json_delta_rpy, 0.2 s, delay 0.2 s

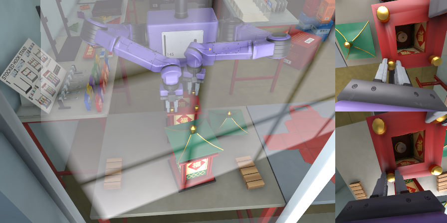R 420 -70 208, 0 0 -100, -1 100 0, 23. L 309 38 208, 0 0 -100, -30 -95 0, 23. Base. Camera 1232 -91 971, -72 0 -69, 4 100 -4

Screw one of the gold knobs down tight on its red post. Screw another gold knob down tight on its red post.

{"right": {"rotation": {"roll": 0.0, "pitch": 0.0, "yaw": 22.8}, "grip": 0.38}, "left": {"position": {"x": 0.1, "y": 0.5, "z": 0.5}, "rotation": {"roll": 0.0, "pitch": 0.0, "yaw": 22.8}, "grip": 0.35}}
